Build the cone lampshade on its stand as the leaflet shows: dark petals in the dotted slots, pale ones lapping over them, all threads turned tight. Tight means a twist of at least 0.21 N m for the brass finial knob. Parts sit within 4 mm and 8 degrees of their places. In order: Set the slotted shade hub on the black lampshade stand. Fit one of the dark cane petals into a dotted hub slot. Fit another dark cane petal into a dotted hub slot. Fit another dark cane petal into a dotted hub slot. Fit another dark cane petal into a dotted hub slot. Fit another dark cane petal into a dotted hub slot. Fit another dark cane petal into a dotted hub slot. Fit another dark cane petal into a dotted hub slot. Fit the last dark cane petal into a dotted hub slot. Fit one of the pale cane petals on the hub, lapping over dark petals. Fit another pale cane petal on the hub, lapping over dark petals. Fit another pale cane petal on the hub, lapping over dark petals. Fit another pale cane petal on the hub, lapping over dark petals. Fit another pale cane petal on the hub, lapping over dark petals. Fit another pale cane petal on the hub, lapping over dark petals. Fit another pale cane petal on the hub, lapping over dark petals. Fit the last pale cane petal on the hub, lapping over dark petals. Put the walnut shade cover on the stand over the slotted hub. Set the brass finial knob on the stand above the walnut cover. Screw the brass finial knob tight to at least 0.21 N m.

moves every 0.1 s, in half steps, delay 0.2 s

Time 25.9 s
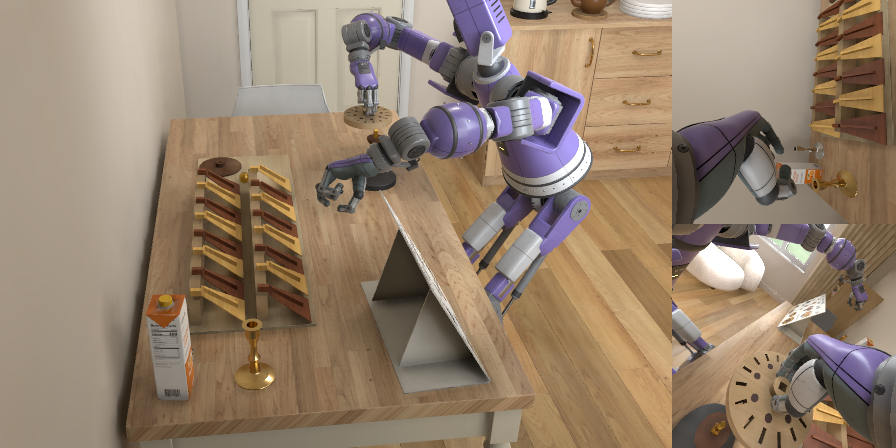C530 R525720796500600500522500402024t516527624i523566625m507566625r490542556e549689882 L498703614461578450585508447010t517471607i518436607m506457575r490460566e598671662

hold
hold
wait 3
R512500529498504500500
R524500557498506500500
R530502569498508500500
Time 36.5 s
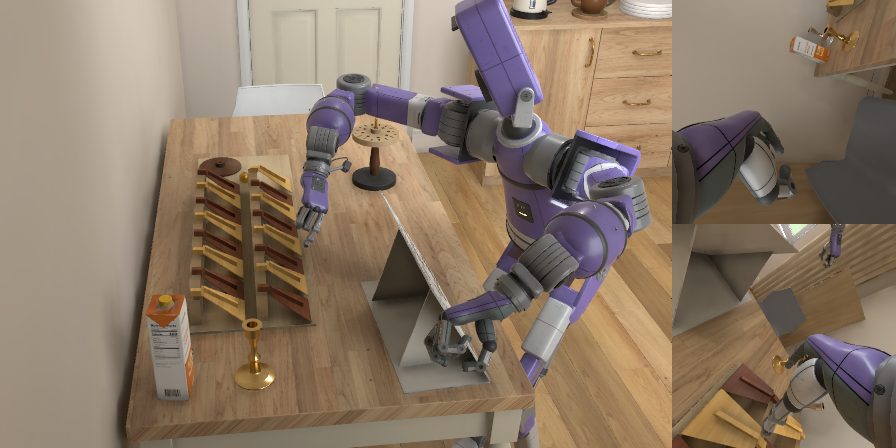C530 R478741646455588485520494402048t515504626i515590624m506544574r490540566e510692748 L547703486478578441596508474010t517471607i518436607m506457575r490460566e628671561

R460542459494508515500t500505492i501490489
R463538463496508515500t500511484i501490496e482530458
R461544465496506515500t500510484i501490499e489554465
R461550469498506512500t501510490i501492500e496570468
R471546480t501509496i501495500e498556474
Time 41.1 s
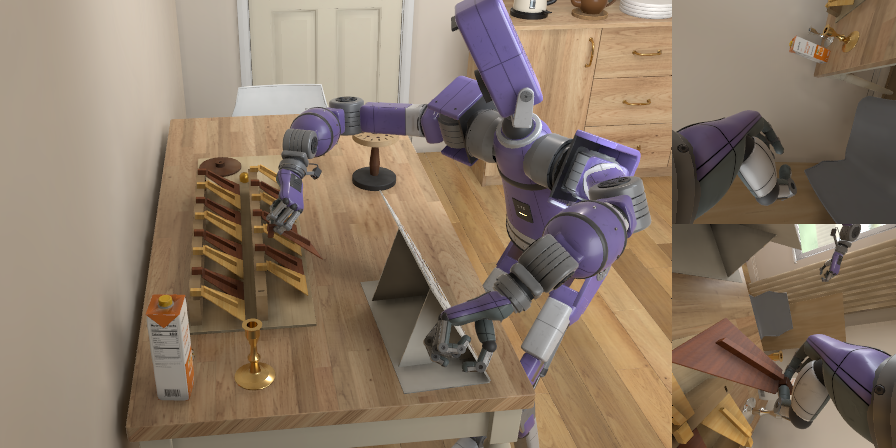C530 R470729642446575462549491413001t517535606i518557609m506544563r490542556e510701747 L547703486477578441596508474010t517471607i518436607m506457575r490460566e628671561

R592492584501436494500
R587494589503436495500
R580496594503438495500
R575498603503440495500
R569498607503442495500
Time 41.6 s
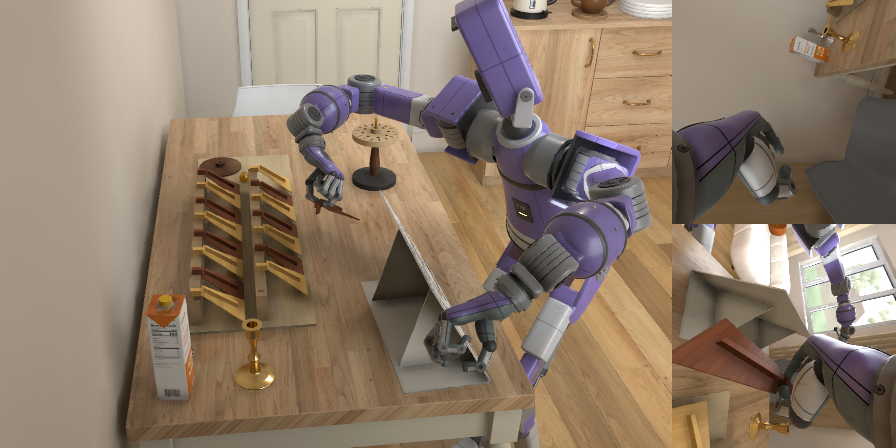C530 R496726664478577440589490455001t517535606i518557609m506544563r490542556e522692763 L547703486477578441596508474010t517471607i518436607m506457575r490460566e628671561

R564500610505444495500e537476531
R556502613506446497500
R551502618506446497500
R547504617506448497500
R543504617506448499500
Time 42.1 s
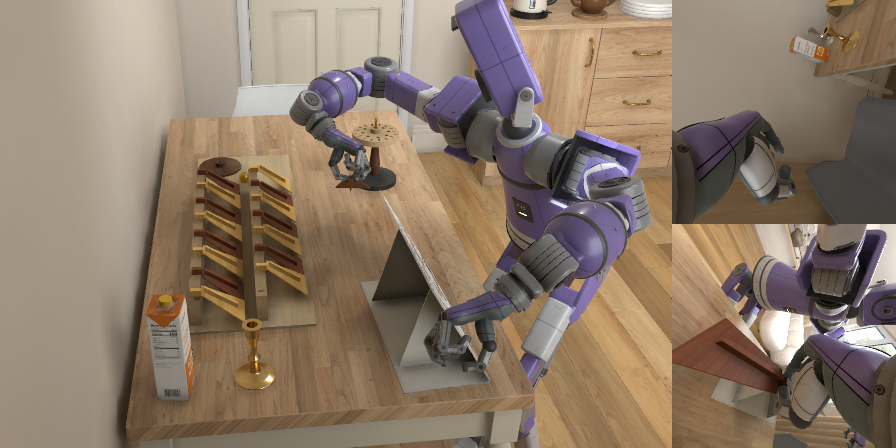C530 R514725694511578439599489504001t517535606i518557609m506544563r490542556e533684772 L547703486477578441596508474010t517471607i518436607m506457575r490460566e628671561

R537504622506448499500
R531504619508450499500
R522504600506460499500e526446500
R513502581506466499500e518418485
R510502569506470501500e511418476
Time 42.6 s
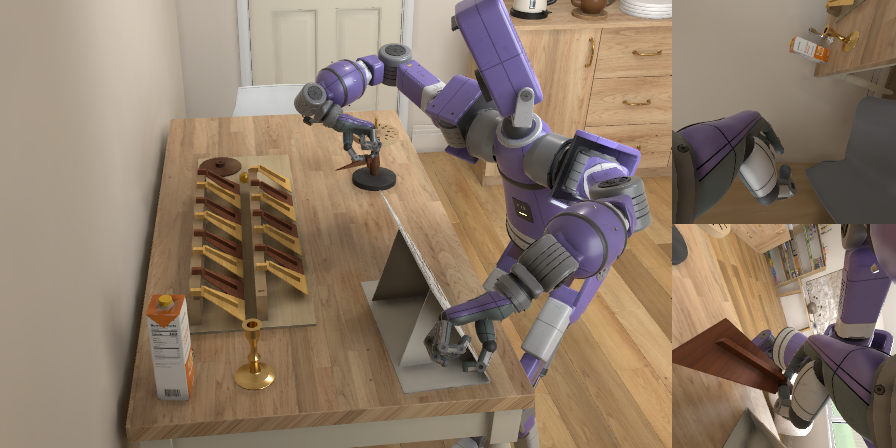C530 R524725725536580451588489546001t517535606i518557609m506544563r490542556e542675775 L547703487477578441596508474010t517471607i518436607m506457575r490460566e628671561

R509502576504468501500e513430476
R508502598504458501500e516430471
R502502617504450501500e515426464
R497502626505446503500e510424456
R491502624505446503500e506434455
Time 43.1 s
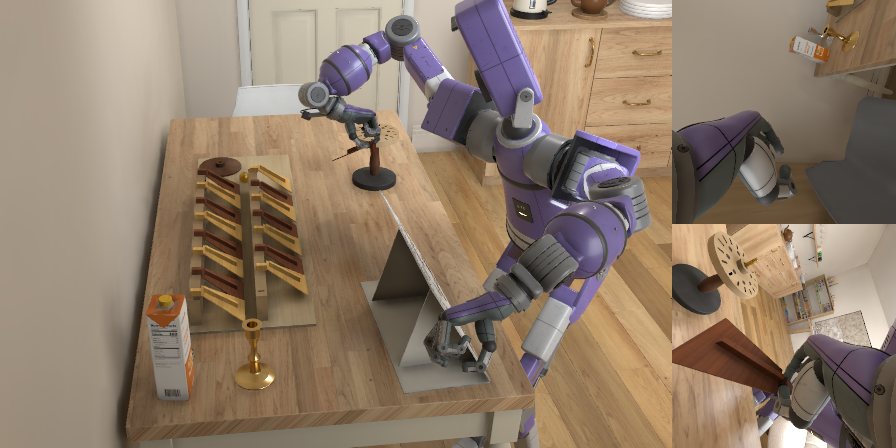C530 R526726746548581466570488570001t517535606i518557609m506544563r490542556e546659770 L547704486478578441596508474010t517471607i518436607m506457575r490460566e628671561

R483502626506446503500e508458471
R477504626505446503500e517482492
R475506625503446506500e523494507
R475512625505446505500e529506520
R476522620505448505500e528514524
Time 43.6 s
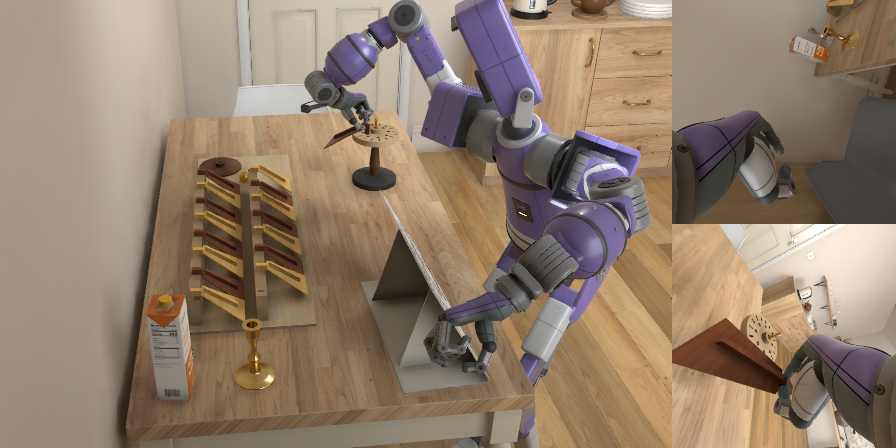C530 R522727784556583497525487596001t517535606i518557609m506544563r490542556e550645763 L547704486478578441596508474010t517471607i518436607m506457575r490460566e628671561

R478534606503452504500e519516522
R483542581503464504500
R489544552501476504500
R495536525501488504500
R499522508
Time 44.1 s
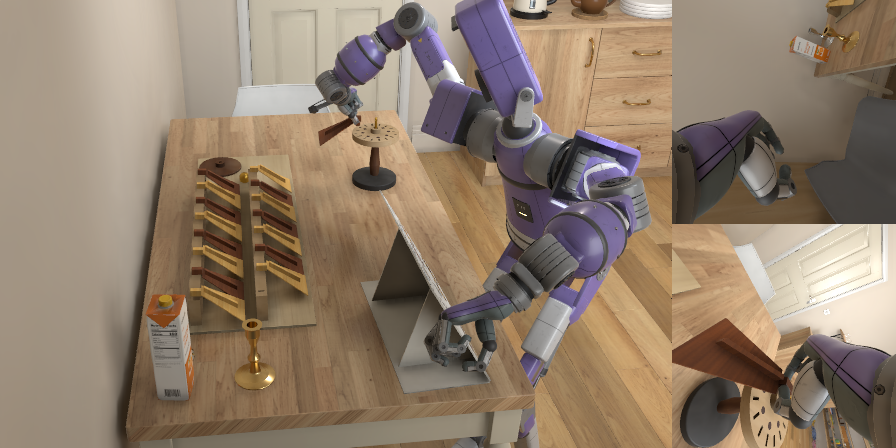C530 R517735809552584518489486598001t517535606i518557609m506544563r490542556e553649768 L547703486477578441596508474010t517471607i518436607m506457575r490460566e628671561

hold
R498504500
hold
hold
hold
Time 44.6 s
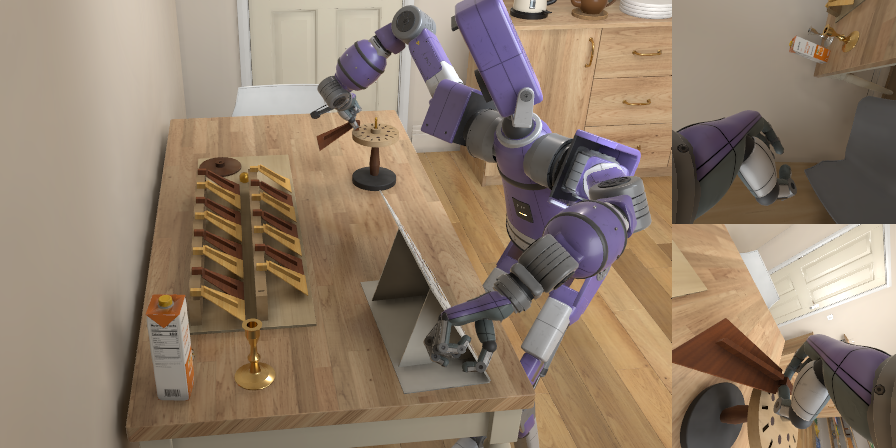C530 R517738810550584519488485598001t517535606i518557609m506544563r490542556e552651768 L547703486478578441596508474010t517471607i518436607m506457575r490460566e628671561

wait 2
R502502502492496503500t503518490i504482487m500501500r500501500
R504504501486494504500
R504504501490498503500
R502506500
R500510500498500500500
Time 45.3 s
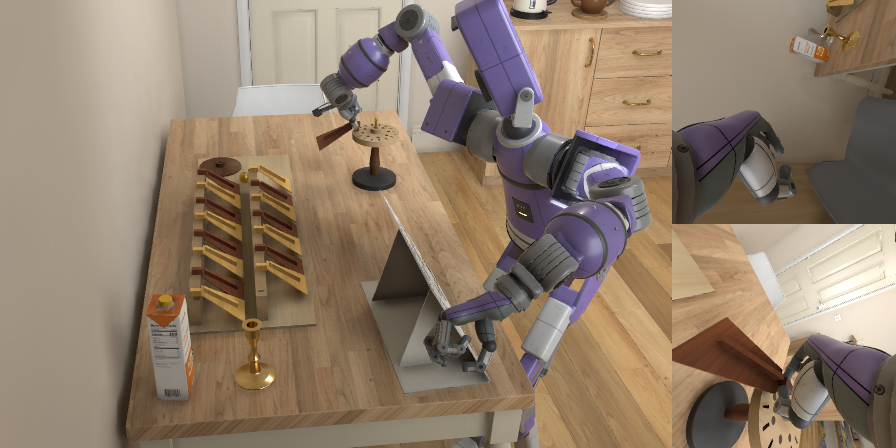C530 R517739810548586515486491599001t518535607i519557608m506545563r490543556e555650769 L547703486477578441596508474010t517471607i518436607m506457575r490460566e628671561

R500512500
R500510500
R500508500
R500506500
hold
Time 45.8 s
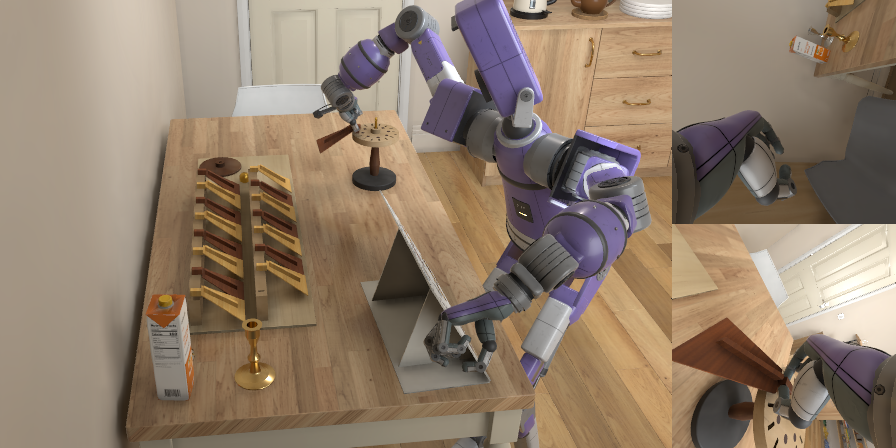C530 R517741810548587514486492599001t518535607i519557608m506545563r490543556e554651770 L547703486478578441596508474010t517471607i518436607m506457575r490460566e628671561

hold
hold
R498506500499500496500
R498510500497498490500
R498512500
R500512500
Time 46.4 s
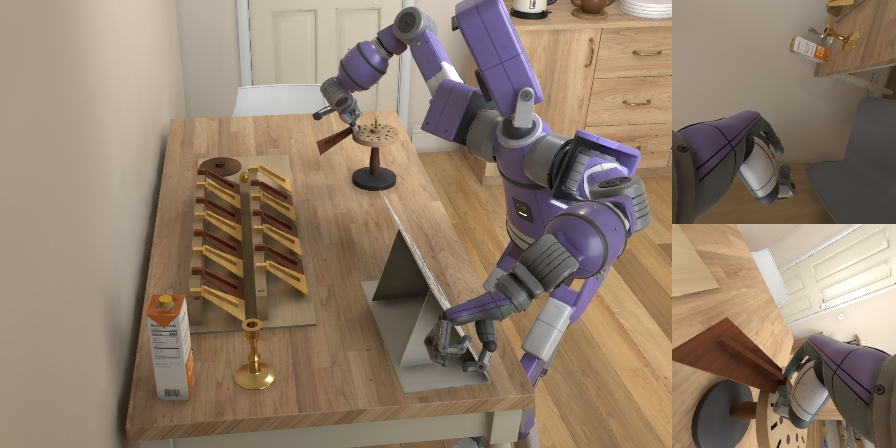C530 R517743810551585513485494599001t518535607i519557608m506545563r490543556e552652770 L547703486478578441596508474010t517471607i518436607m506457575r490460566e628671561

hold
hold
hold
Rt502509495i502490494
R500500500t500501500i500499500
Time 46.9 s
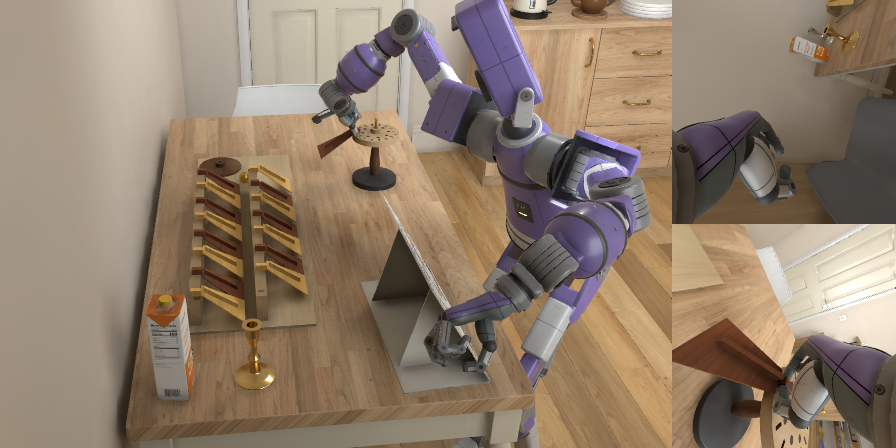C530 R517744810552585513484494599001t518535607i519557608m506545563r490543556e551653770 L547703486478578441596508474010t517471607i518436607m506457575r490460566e628671561

Rt500499500i500501500
Rt499498500i499502500
Rt500497500i500502499
Rt500497501i499503500
R500498500t500495501i499506500m500499504r500498504
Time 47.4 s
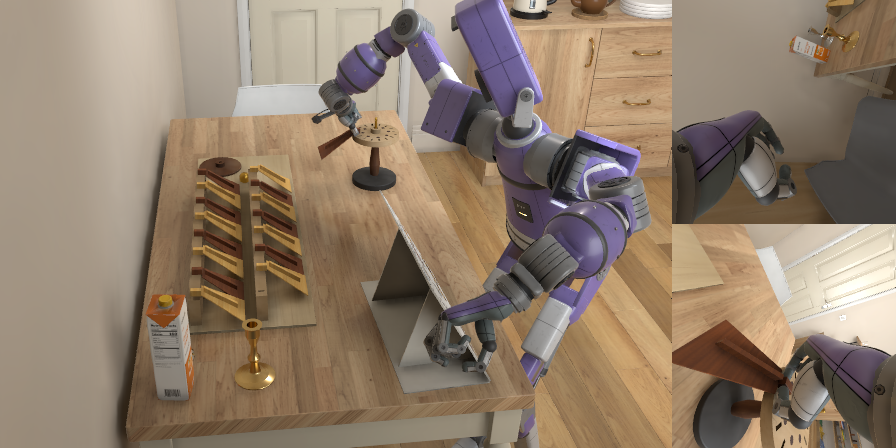C530 R517744810552585513484494599005t518532607i519559608m506545563r490543556e552653770 L547703486478578441596508474010t517471607i518436607m506457575r490460566e628671561

R498494500t500498500m500500506r500499505
R494486499t500500499m500500506r500499505e504500501
R489476493500502500500i500501499m500500506r500499505e504498499
R493458477500514500500m500499505r500499505e503488494
R500444456500528498500e500482488
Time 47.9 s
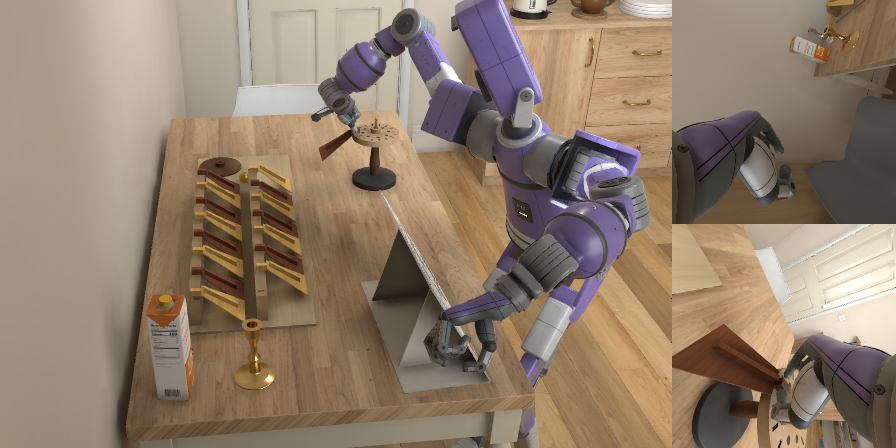C530 R516741810552585513485494599010t518529607i518565608m506544570r490541562e552653770 L547703486478578441596508474010t517471607i518436607m506457575r490460566e628671561

R510452424500550498500e484490486
R518474397499570496500m500500501e470504490
R520494384499578496500t500503499i500498499e462510489
R521506378499582496500t500501500i500499500e457500478
R517512378497582494500t500502499i500498499e455492468
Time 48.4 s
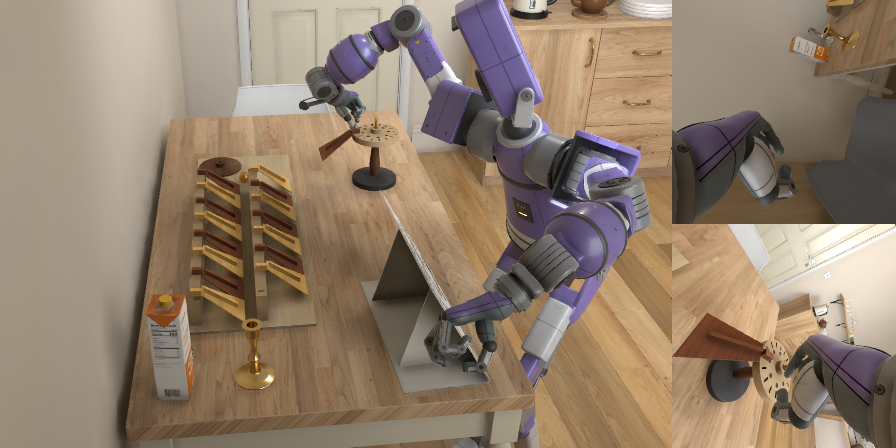C530 R519732787552584487534494594009t518530606i518565607m506543574r490541566e548651767 L547703486478578441596508474010t517471607i518436607m506457575r490460566e628671561

R511512375497584496500t500505498i501495498m500500497r500500497e466498476
R503512374497582496500t500499501i500500501m499500500r500499500e481506493
R493510378495578497500t500498501m500500501e490508499
R481508377496578499500m500500502
R471508377496578499500r500500501
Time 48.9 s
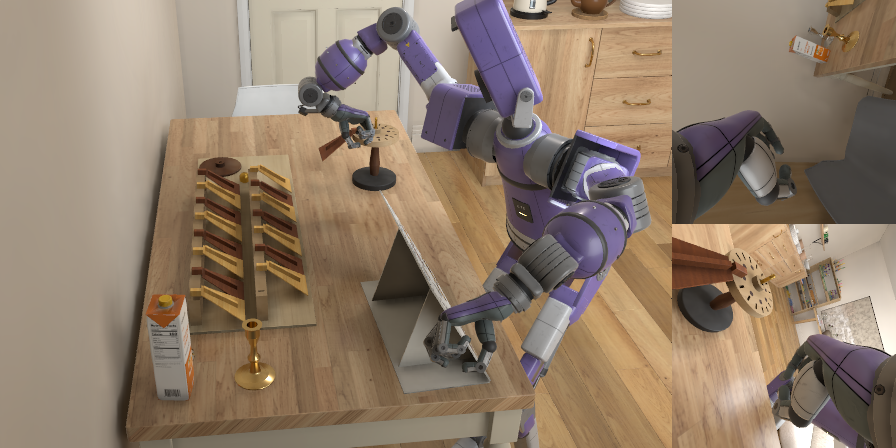C530 R520734753531583453588493547006t518532606i518563608m506543574r490540565e541650762 L547703486478578441596508474010t517471607i518436607m506457575r490460566e628671561

R461504378496574499500e499510508
R453504379496572499500e501512510
R444504387494566501500e495510505
R436504388496564501500
R429506393496560501500
